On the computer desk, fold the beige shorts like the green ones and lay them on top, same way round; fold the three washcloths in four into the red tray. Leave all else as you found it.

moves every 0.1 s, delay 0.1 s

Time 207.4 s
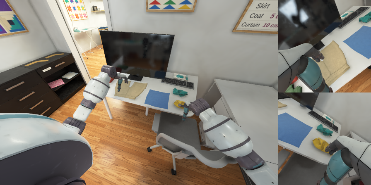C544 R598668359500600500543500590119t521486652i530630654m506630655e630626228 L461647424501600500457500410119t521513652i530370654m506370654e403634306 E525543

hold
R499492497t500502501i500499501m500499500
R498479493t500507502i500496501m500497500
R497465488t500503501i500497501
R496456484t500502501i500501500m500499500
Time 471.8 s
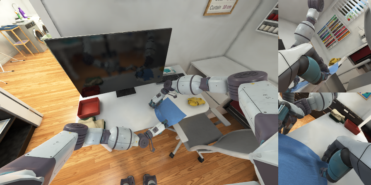C549 R543697374500600501406500465030t521535653i530583654m506586654e620574318 L560700326566556549454583467000t517450653i530438655m506429654e413634283 E495548

Rt500492501i500505501
hold
Ri500505500
Rt500497500
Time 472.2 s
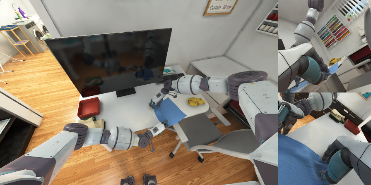C549 R543697374500600501406500465037t521529653i530586655m506586654e620574318 L560700326566556549454583467000t517450653i530438655m506429654e414634283 E495548

Rt500502500i500498500m500498500
Rt501507499i500495499
Rt502521495i500487497m500494498
Rt503532490i500480494m500490496
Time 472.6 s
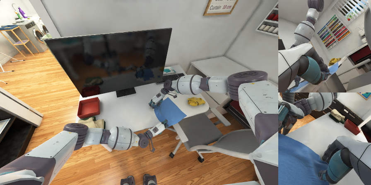C549 R543697374500600501406500465027t522535652i530582654m506584654e620574318 L560700326566556549454583467000t517450653i530438655m506429654e413634283 E495548

Rt503531489i500481494m500490496
Rt502520493i500487496m500492498
Ri500489497m500495499
Rt502514495i499487496m500496500
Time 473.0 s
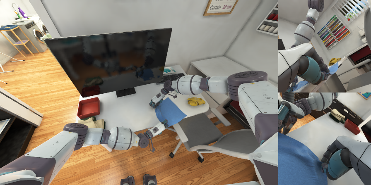C549 R543697374500600501406500465000t523555647i530573652m506573650e620574318 L560700326566556549454583467000t517450653i530438655m506429654e413634283 E495548

Rt502515494i499485496m500495500
Rt502516493i499484495m500495500
Rt502518492i500482494m500495499
Rt502519492m500495499
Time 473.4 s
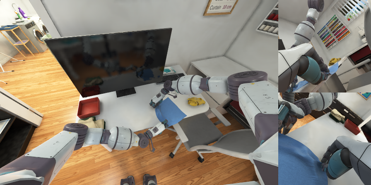C549 R543697374500600501406500465000t523554649i530572653m506568651e620574318 L560700326566556549454583467000t517450653i530438655m506429654e413634283 E495548

Rt502520492i500482493
Rt502521491i499481493m500495499
Rt502521491
Ri499480492m501495498
Rt503522490i500479492m501495498
Rt503523490m501494498
hold
Ri500478491
Rt503524489m500493497
hold
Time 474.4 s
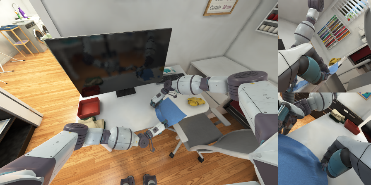C549 R543697374500600500406500465000t522554650i528572654m506567652e620574318 L560700326566556549454583467000t517450653i530438655m506429654e413634283 E495548

R499497501 L499496502498501503500
R498489501i502477491 L497486503495502506500
R497483501 L494477505494503508500
R496481499t503525489 L493474504494504509500t505493499i499506498m500502500e479478513
